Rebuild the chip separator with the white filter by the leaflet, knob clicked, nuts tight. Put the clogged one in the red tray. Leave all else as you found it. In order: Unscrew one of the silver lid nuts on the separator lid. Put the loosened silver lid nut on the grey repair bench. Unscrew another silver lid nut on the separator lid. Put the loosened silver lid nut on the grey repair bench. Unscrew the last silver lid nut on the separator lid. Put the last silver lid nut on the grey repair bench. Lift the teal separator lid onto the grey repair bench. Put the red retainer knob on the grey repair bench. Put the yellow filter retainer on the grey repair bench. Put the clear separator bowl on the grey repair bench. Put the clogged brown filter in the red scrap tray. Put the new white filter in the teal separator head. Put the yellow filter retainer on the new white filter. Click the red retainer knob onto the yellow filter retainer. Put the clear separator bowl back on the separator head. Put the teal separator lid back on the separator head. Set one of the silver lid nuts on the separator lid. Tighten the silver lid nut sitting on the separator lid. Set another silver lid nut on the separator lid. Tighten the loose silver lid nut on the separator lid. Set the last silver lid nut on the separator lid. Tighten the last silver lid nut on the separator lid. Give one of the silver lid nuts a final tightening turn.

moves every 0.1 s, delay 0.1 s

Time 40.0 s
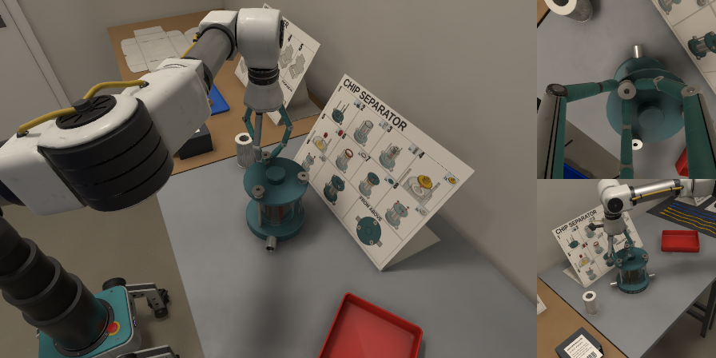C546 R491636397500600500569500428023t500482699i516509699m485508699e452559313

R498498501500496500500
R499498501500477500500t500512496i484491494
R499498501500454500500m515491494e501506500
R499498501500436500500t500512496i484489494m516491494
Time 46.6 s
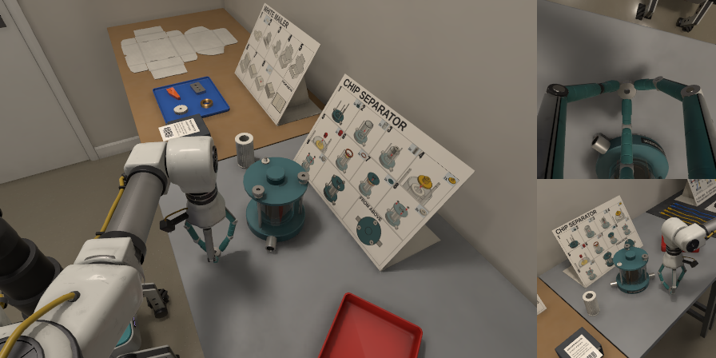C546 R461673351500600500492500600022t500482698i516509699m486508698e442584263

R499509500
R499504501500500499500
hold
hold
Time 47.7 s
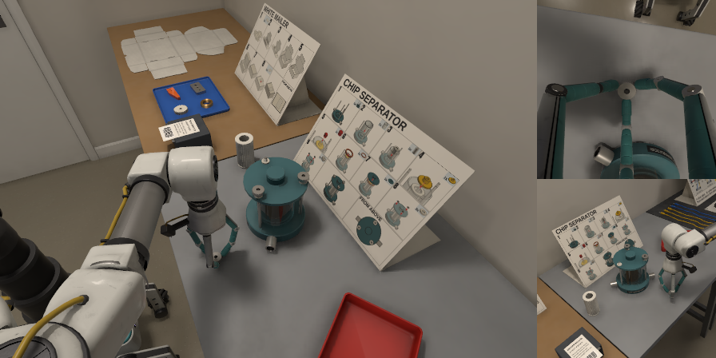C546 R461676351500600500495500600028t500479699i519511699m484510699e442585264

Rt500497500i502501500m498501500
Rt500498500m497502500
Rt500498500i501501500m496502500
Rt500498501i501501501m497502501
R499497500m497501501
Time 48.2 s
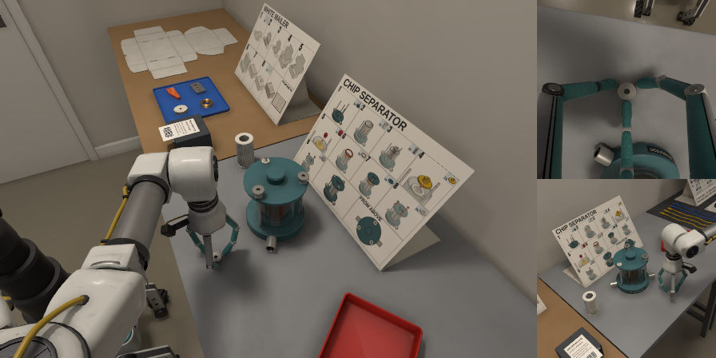C546 R461676351500600500495500600035t500476699i521512699m480512699e442585264

R499488500
R499477500500504500500i501500500
R500461502500520500500
R501448503500540500500
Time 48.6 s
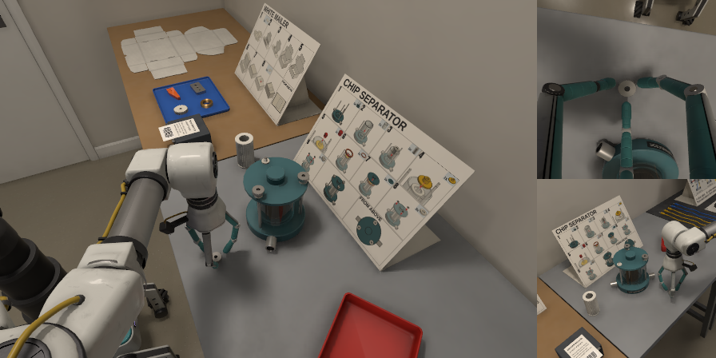C546 R462671351500600500500500600036t500475700i522512700m479512700e441583263

R503440504500559500500e499476498
R504436505500570500500e500474501
R507435507500576500500e501472503
R509435509500578500500
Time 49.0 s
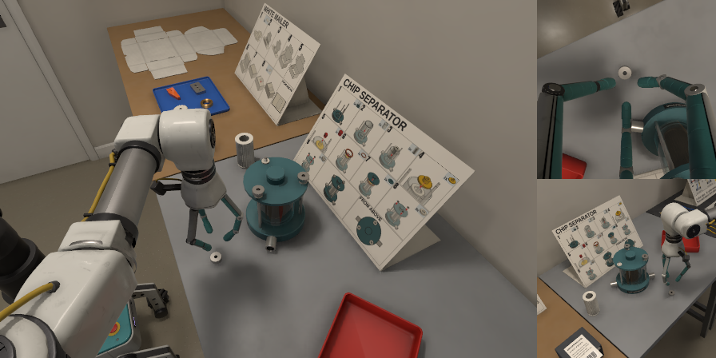C546 R463652352500600500563499578036t500475700i522512700m479512700e441575263

R513437511500579501500
R518440515500580501500e506474517
R527451521500580501500e510475527
R536463528500580500500e513478535
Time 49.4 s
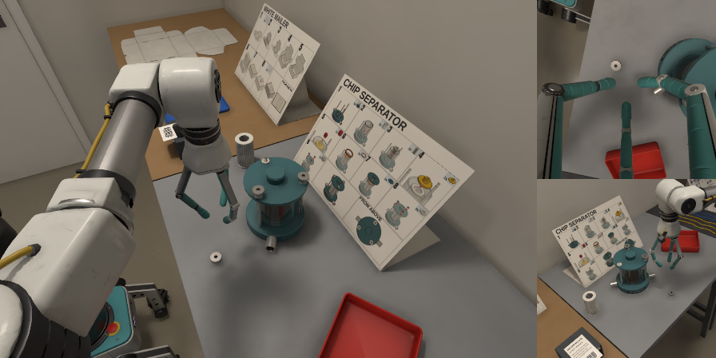C546 R470632357500600500600500493036t500475700i522512700m479512700e444567268

R542477533499580500500e515484541
R544489534500580500500e515489543
R537499529500580499500e511494534
R528506522500576499500e508497526
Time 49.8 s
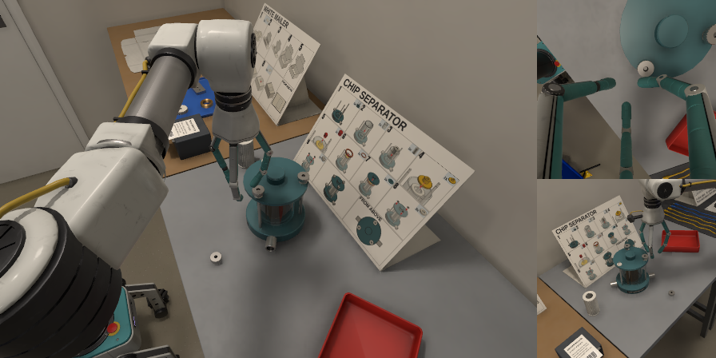C546 R482629366499600500567501426036t500475700i522512700m479512700e448562282

R517506513500556499500
R508503507500533499500
R502501503
hold
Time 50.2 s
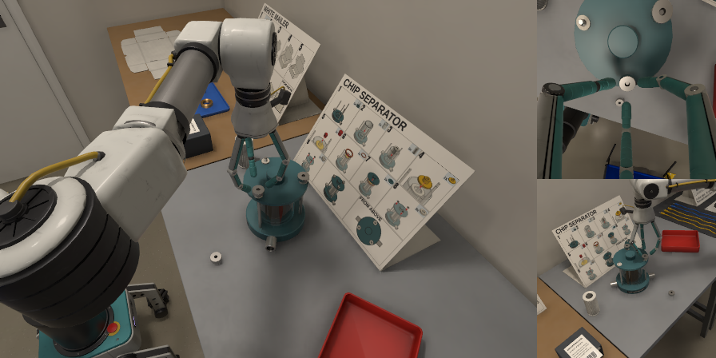C546 R487631369499600500525500403036t500475700i522512700m479512700e449562286

hold
hold
R499505500500504500500
R499511500500509500500
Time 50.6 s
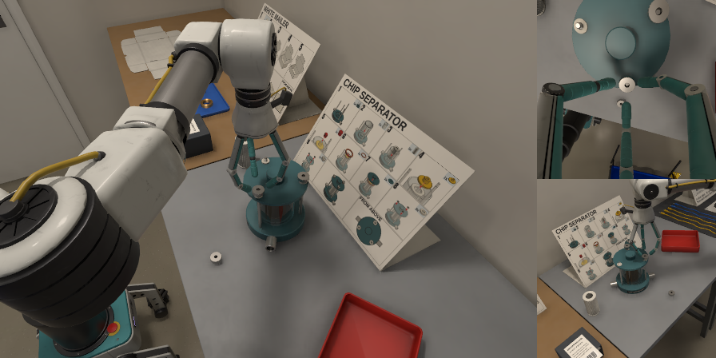C546 R487631370500600500523500403036t500475700i522512700m479512700e449562286

R499515500500511500500
R499515501500511499500
R499512501
R499509501
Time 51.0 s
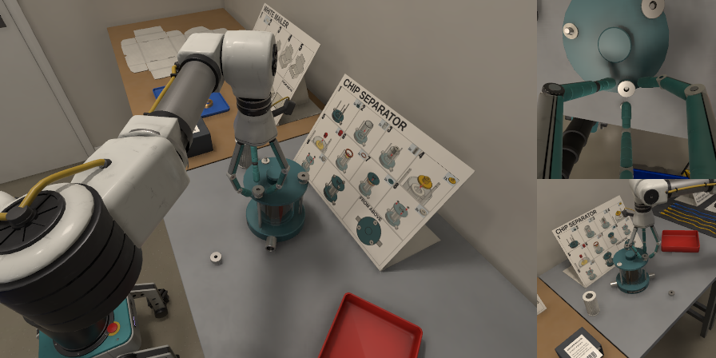C546 R487636369500600500512500401036t500475700i522512700m479512700e450564286

R498506501
hold
R498500500
hold
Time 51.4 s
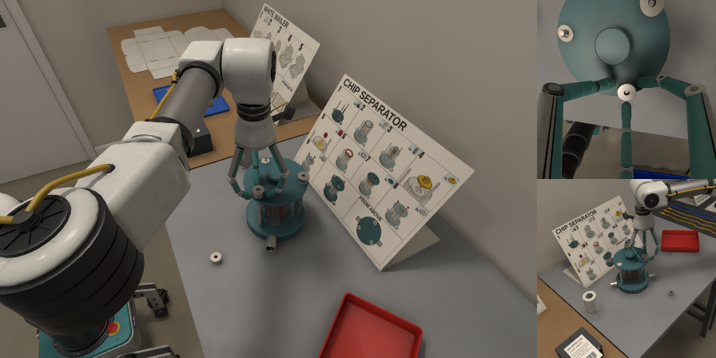C546 R487638369500600500511500401036t500475700i522512700m479512700e450565285

hold
Rt500505500i495497500m504498500
hold
Rt500505500i495497500m505498500
Rt500502499i497499499m502499499
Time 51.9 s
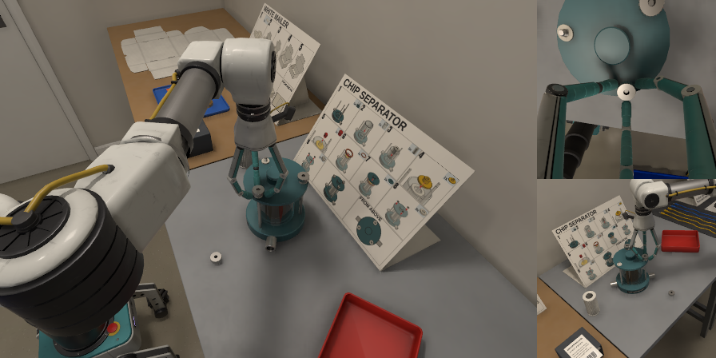C546 R487638369500600500511500401027t500480700i517510700m483510700e450565285

Rt500509497i490494496m510494496
Rt500514495i483490493m516490493
R499499501500487500500t500512497i486492495m513492496
R498498501500463500500t500513496i484491494m515491495
R498498500500441500500e501505500
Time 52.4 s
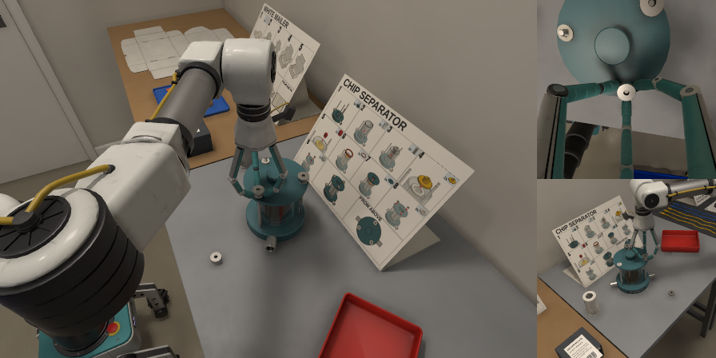C546 R487638370500600500517500401022t500482699i515509699m484509698e450565285

R498498500500426500500i486489494m516492494
R498498500500420500500e500503499
R498498500500418500500
R498498500500417500500
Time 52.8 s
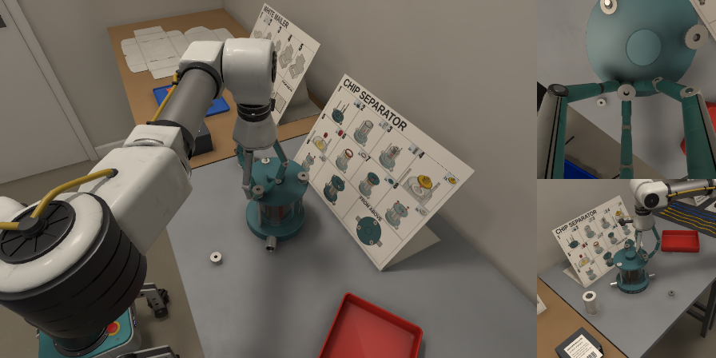C546 R487638370500600500581500441022t500482699i515509699m485509698e450566285

R498498500500417500500t500514495i483488493m518490493e501506500
R498498500500417500500t500516495i481487492m520488492
R498498500500417500500t500518494i478485491m523487491
R499498500500417500500e501505501
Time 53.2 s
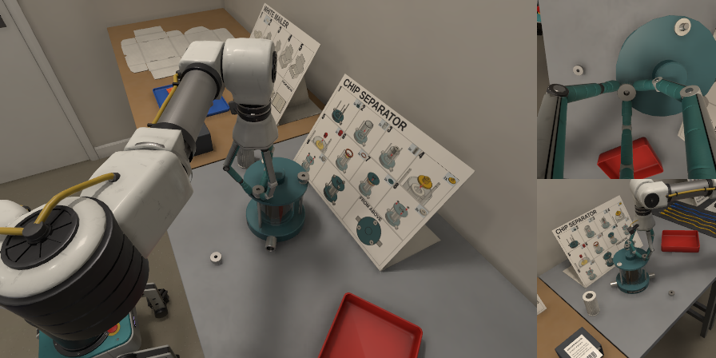C546 R487638369500600500593500536022t500483698i515509699m485510698e450568285

R499498501500417500500
R499498501500417499500m522486491e500501500
R498498501500417499500
R498498500500417499500
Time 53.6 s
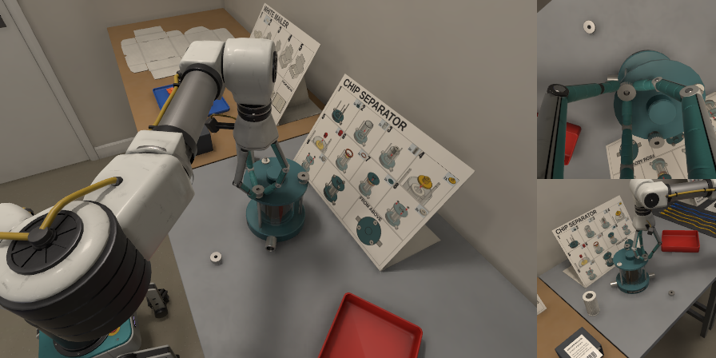C546 R487638369500600500541500591022t500483698i515509699m485509698e450569285

R499498500500417500500
R499498501499417500500e501503501
R499498501499417500500
R498498501500417500500
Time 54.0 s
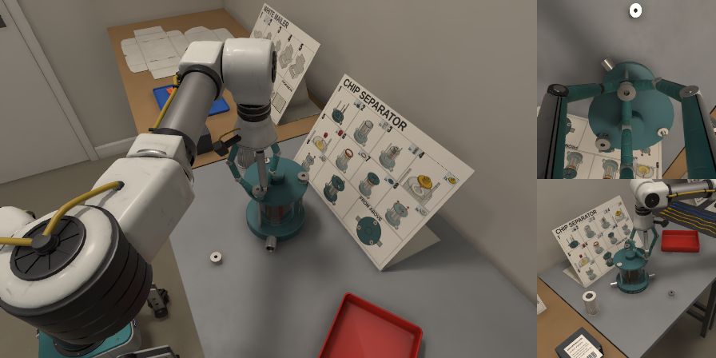C546 R487637369500600500454500589022t500483698i515509699m485509698e450570285

R498498501500417500500e500503499
R498498500500417500500
R498498501500417499500
R498498501500417499500
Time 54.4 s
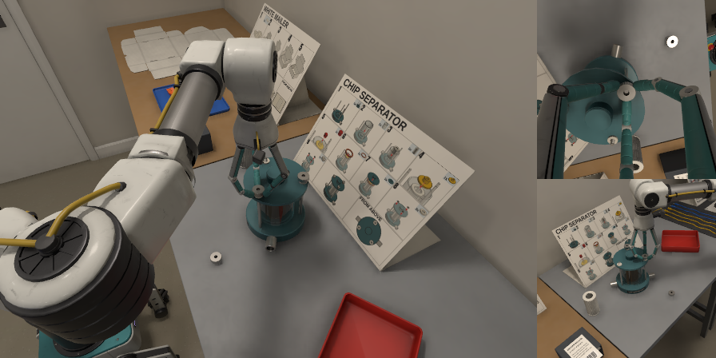C546 R487637369500600500402500520022t500483698i514509699m485509699e451571286

R498498501500417500500e500504499
R498498501500417500500
R498498501500417500500
R498498501500430500500e500503499
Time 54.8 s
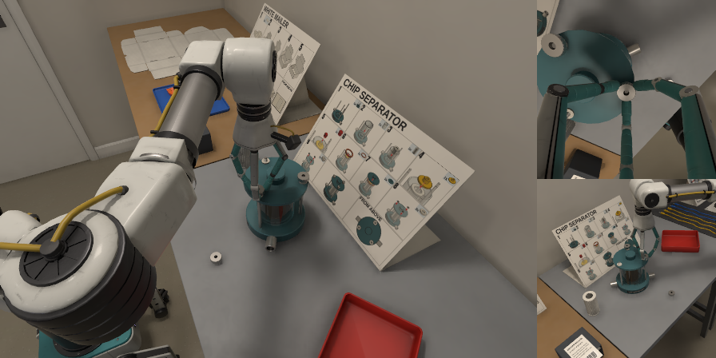C546 R487637369500600500431500428022t500483698i515509699m485509698e451573286

R498498500500454500500
hold
hold
hold
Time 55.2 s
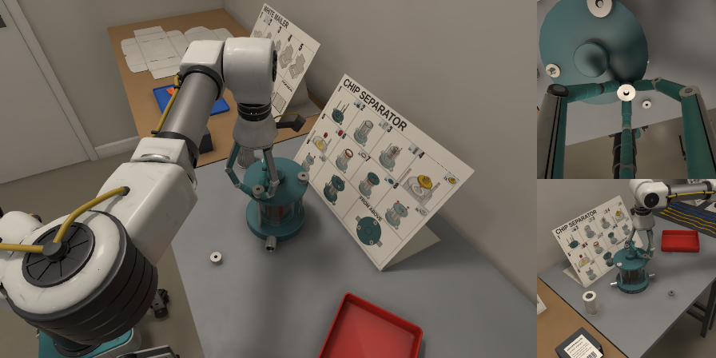C546 R487637369500600500463500407022t500483698i515509699m485509698e451573286

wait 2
Rt500509497i489492496m512493496
R498498501500502500500t500501500i500500501m500500501
R498498501500503500500t500499500i501500500m499500500
R498498501500509500500t500499500i501501500m499501500
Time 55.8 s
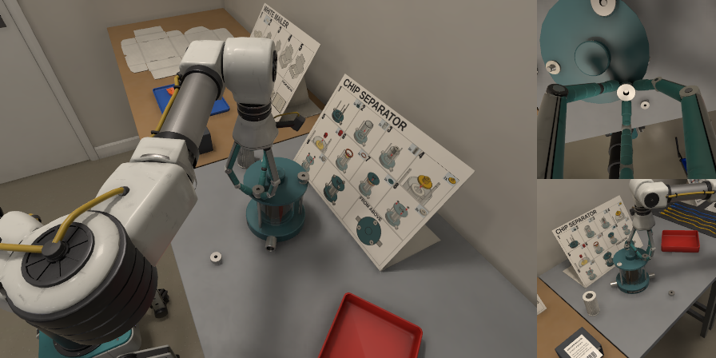C546 R487637369500600500464500407024t500481699i516509700m484509699e451573286

R498499501500528499500t500498499i501501499m499501499
R499499500500551499500t500498500i502501500m498501500e499499497
R499499500500568500500t500495500i505503499m495503500
R499498500500577500500t500495501i505503500
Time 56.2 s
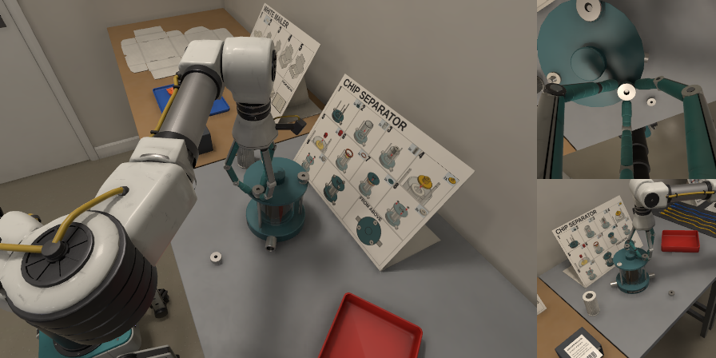C546 R487637369500600500435500424029t500479699i518510699m482511699e451573285

R499499501500580500500e499496498
R498499501500581500500m498501501
R498499501500581500500t500499500
R498499500500582500500e500498500
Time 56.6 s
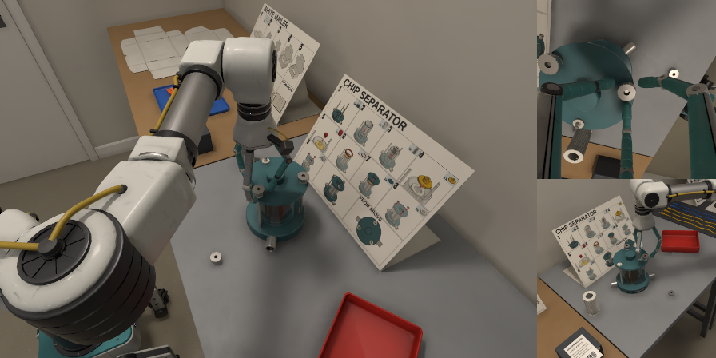C546 R487637370500600500400500499039t500474699i522513699m477513699e451571285

R499499500500582500500
R499498500500582500500e499495498
R498498501500582500500
R498498501500582500500
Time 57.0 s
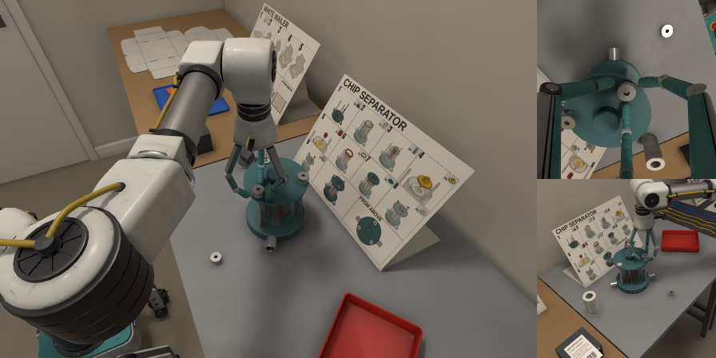C546 R487637369500600500444500583040t500474699i522513699m477514700e450570285

R498499501500582500500e500498499
R499499501500581500500
R499499500500581500500e499495500
R498498500500581500500
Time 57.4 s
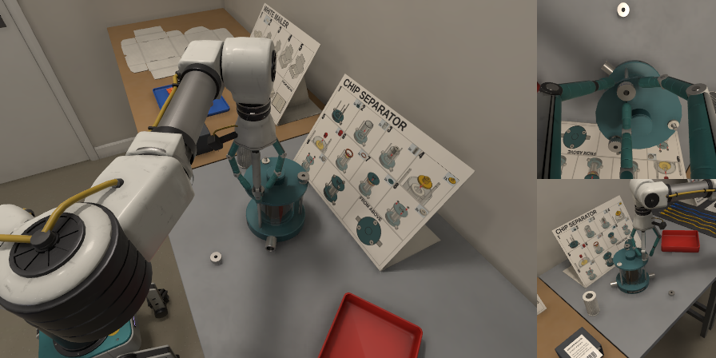C546 R487637370500600500518500598040t500474699i522513699m477514700e450569285

R498499500500582500500
R499499501500582500500e499497499
R499499501500582500500
R499498501500582500500
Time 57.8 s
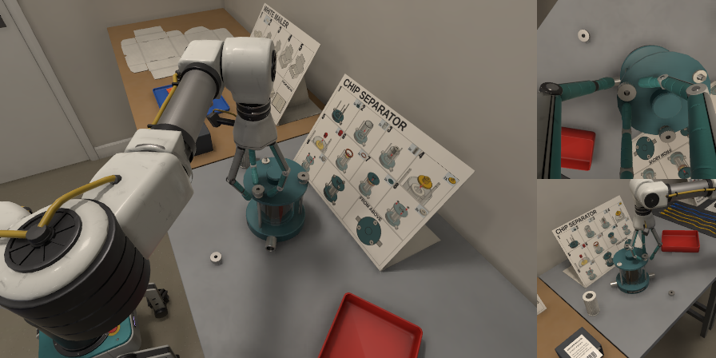C546 R487637369500600500587500549040t500474699i522513699m477514700e450568286

R498498501500582500500e499496499
R498498500500578500500
R498499500500557499500
R499499500500533499500
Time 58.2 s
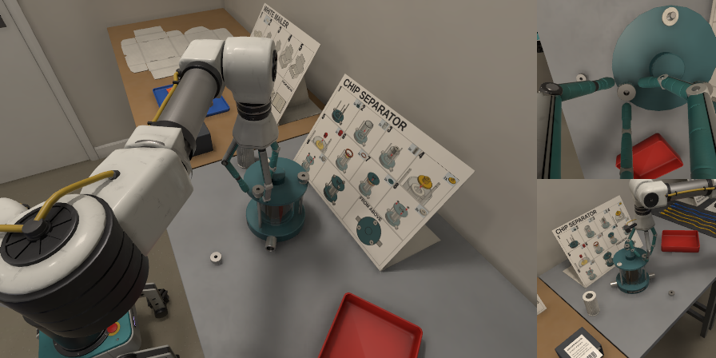C546 R487637370500600500594500466040t500474699i522513699m477514700e450567286

hold
R499498500500505500500
hold
R498498501
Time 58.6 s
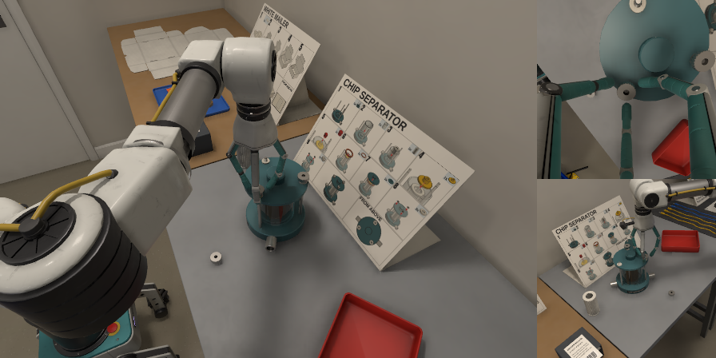C546 R487637369500600500585500448040t500474699i523513699m477514700e450567285

hold
R498499501t500502500i498499500m503498499
Rt500504500i497498500m505497499
Rm505497500
Rt500504500i497498500
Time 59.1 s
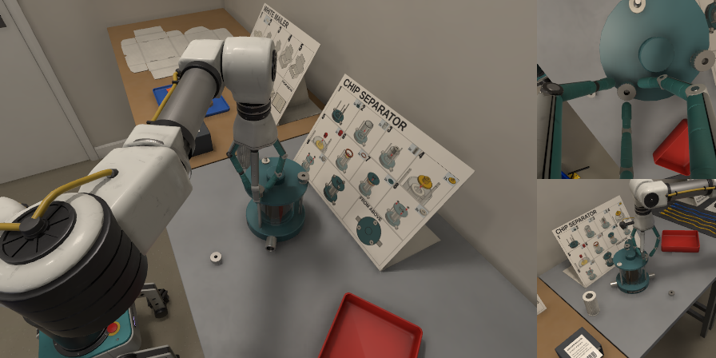C546 R487637369500600500585500448032t500477699i520512699m481511699e450567286

Rt500504500i497498500m503498500
Rt500504500i497498500m503498500
Rt500500501i500500501m501499500
Rt500505498i493496498m508495497
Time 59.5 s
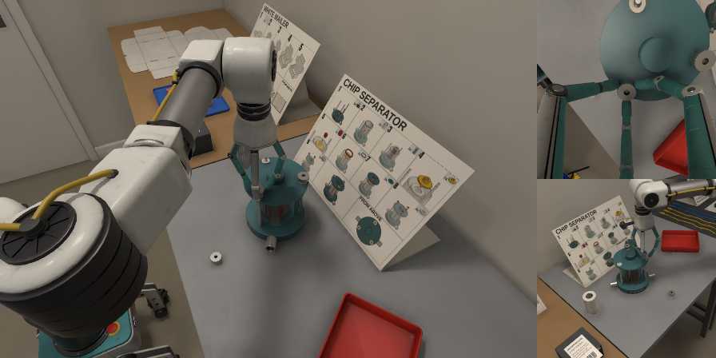C546 R487637369500600500585500448024t500482699i517510699m484509699e450567286

Rt500512496i484491495m516490494
Rt500510496i487493495m513492495
R499498501500496500500t500510497i486492495m515491495
R499498501500475500500t500511496i485491494m516491494e500500500
R499498501500451500500m517491494
R498498501500432500500t500512496i485490494m518491493
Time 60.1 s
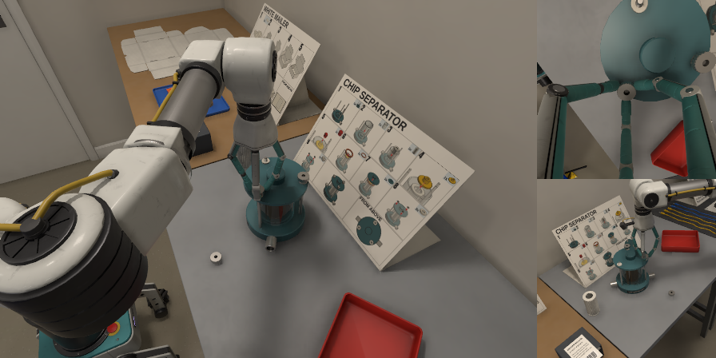C546 R487637369500600500594500466022t500482698i515509699m485508699e450567286

R498498501500423500500m519491493e500504499
R498498500500419500500t500513496i484489493
R498498501500418500500t500515495i482488492m522490491
R498498501500417500500t500516495i479487491m524488490e500504499
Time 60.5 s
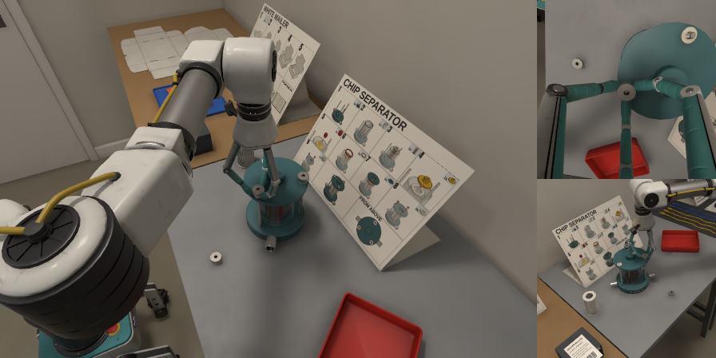C546 R487637369500600500593500538022t500483698i516509699m485508699e450568285

R498498501500417500500i479486491
R498498501500417500500
R498498501500417500500e501505498
R498498500500417500500
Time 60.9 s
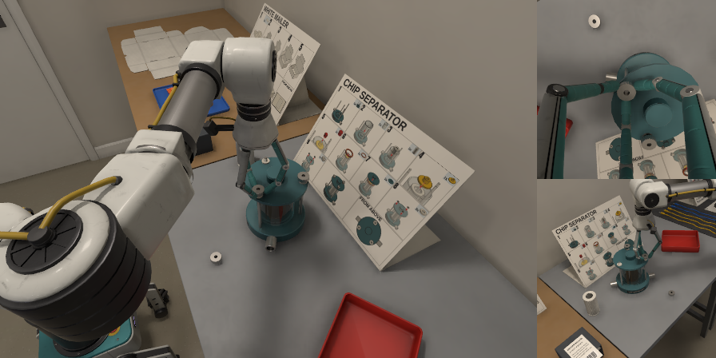C546 R487637370500600500529500596022t500483698i515509699m485508699e450569285

R498498500500417500500
R498498500500418500500e500503499
R498498500500418500500
R498498501500418499500
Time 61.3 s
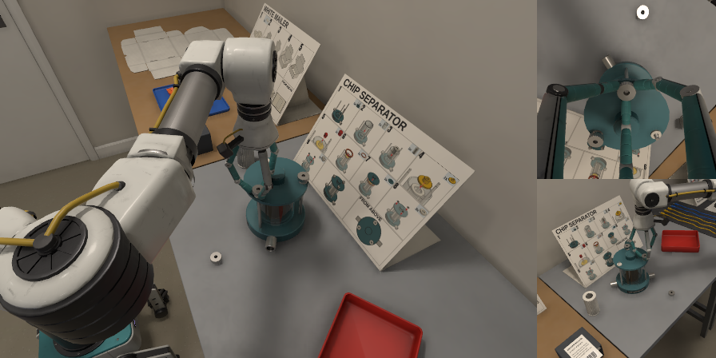C546 R487637369500600500444499583022t500483698i515509699m485508699e450570285

R498498501500417499500i479487491m525489490
R498498500500417499500
R498498500499417500500e500503499
R498498500499417500500
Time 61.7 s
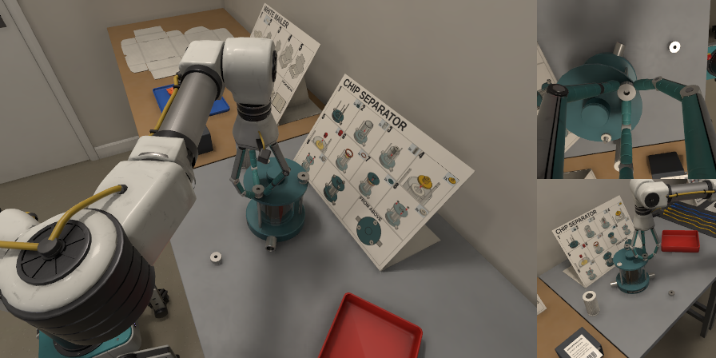C546 R487637370500600500400500508022t500483698i516509699m485508699e451572285

R498498500500417500500e500499500
R498498500500417500500
R498498500500421500500
R499498500500442499500
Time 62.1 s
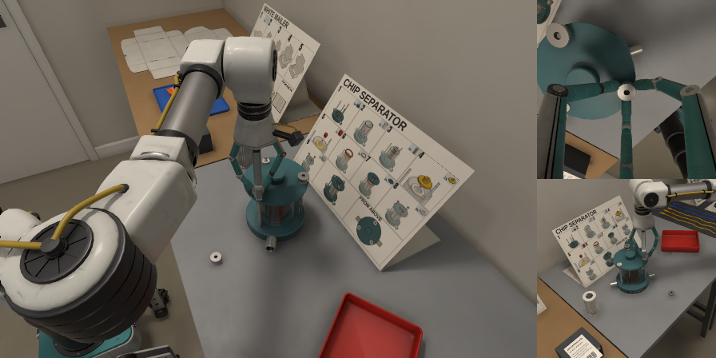C546 R487637370500600500431500427022t500483698i516509699m485508699e451572286

hold
R499498500
R499498500500495500500
hold
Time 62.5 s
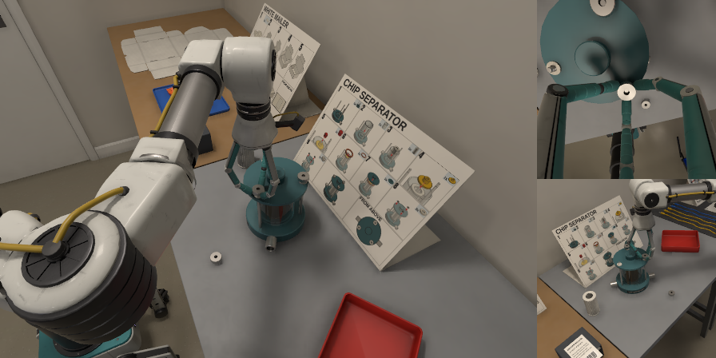C546 R487637370500600500465500406022t500483698i516509699m486508699e451573286

hold
hold
R499498500500501500500t500512496i484490493m518491493
R499497500500502500500t500504499i494497498m506497498
R499498500500504500500t500499500i501500500m499500500
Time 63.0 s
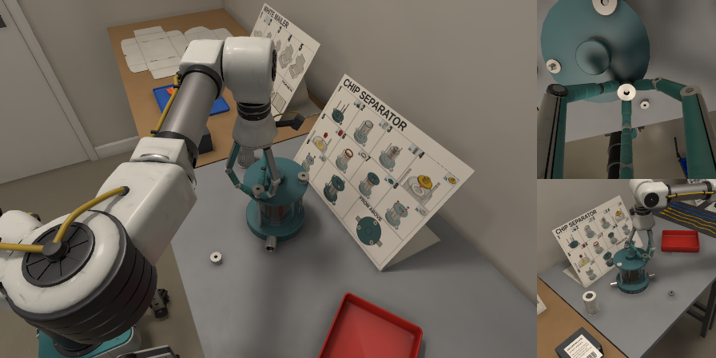C546 R487637369500600500465500406022t500482698i516509699m485508699e451573286

R499498500500509499500t500499500i501501500m499501500
R499498500500529499500t500498500i502501500m499501500
R498499501500551499500t500498500i502501500m499501500e500497500
R498499501500568500500t500495500i504503500m495503500
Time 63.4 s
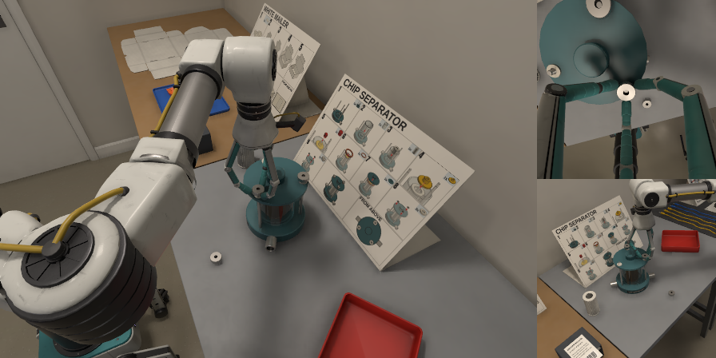C546 R488637369500600500450500414027t500480699i518510699m483510699e451573285

R498499501500577500500i504503500m494503500
R498498501500580500500e499495498
R498498501500581500500t500498501
R498498501500581500500i501500501
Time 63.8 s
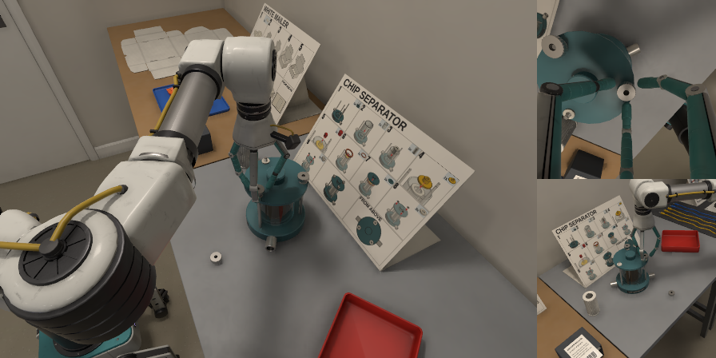C546 R487637369500600500403500477038t500475699i522513699m477513699e451571285

R498499500500582500500
R499499500500582500500
R499499500500582500500
R498499501500582500500e500494500
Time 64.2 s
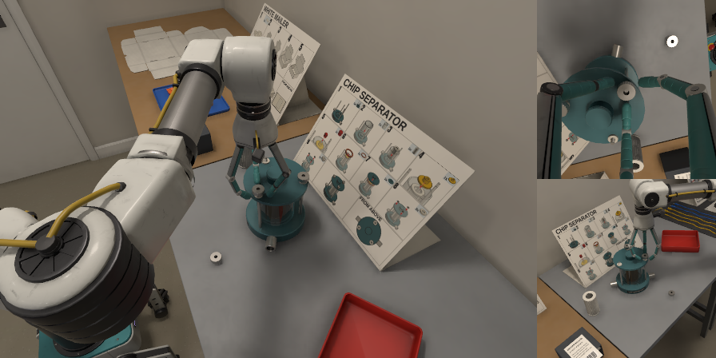C546 R487637369500600500420500560040t500474700i523513700m477514699e451571285

R498499501500582500500
R498499501500582500500
R499498501500582500500e500496499
R499499500500582500500
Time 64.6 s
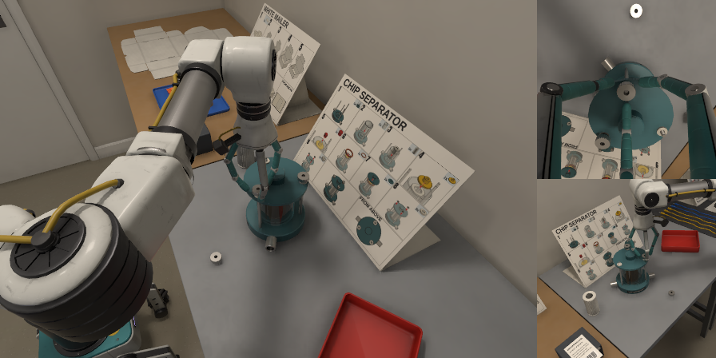C546 R487637370500600500496500600040t500474700i523513700m477514699e450570285

R499498500500582500500
R498499500500582500500
R498499500500582500500
R499499501500581500500
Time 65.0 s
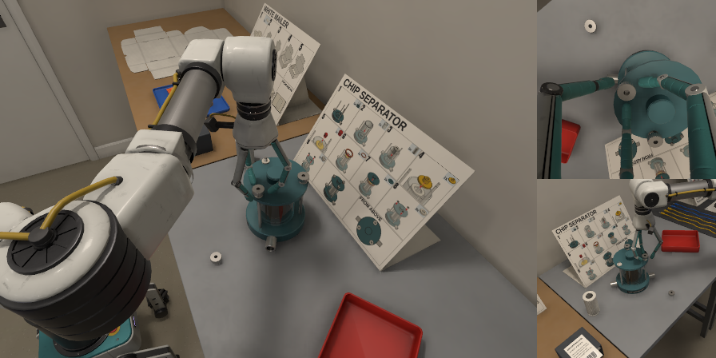C546 R487637369500600500575500566040t500474700i523513700m477514699e450569285

R499499501500581500500
R499498501500582500500e498488500
R498498501500578500500
R498498500500558499500
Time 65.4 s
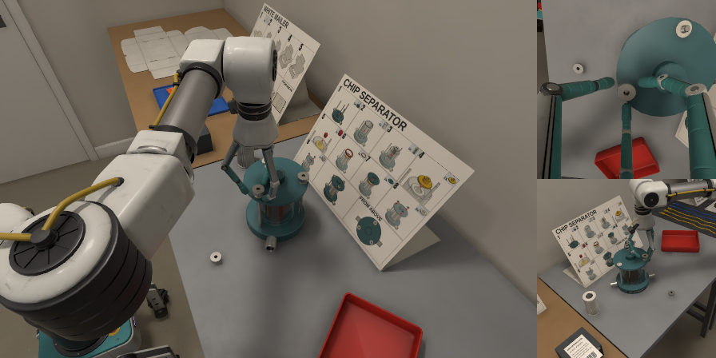C546 R488637369500600500597500474040t500474700i523513700m477514699e450567286

hold
hold
R499499500500505500500
hold
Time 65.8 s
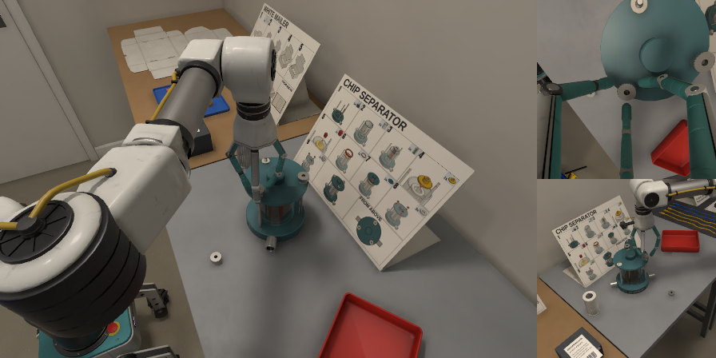C546 R487637369500600500586500448040t500474700i523513700m477514699e450566285

hold
Rt500503500i497498500m502499500
Rt500505500i495497500m504498500
Rt500505500i495497500
